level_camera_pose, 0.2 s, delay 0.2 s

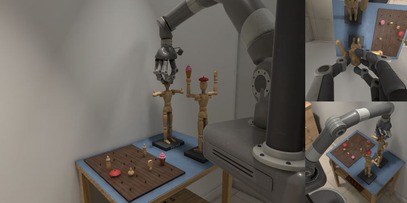R 73 91 1084, 0 100 0, -77 0 -64, 29, tips 0 -27 176, 30 4 174, 0 25 176, -30 4 174. Camera 454, -1 19 98, 100 3 0
R518523521500600500423500436029t500500500i500500500m500500500r500500500

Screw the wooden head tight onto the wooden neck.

R518523521500600500401500514014t500504499m500495498
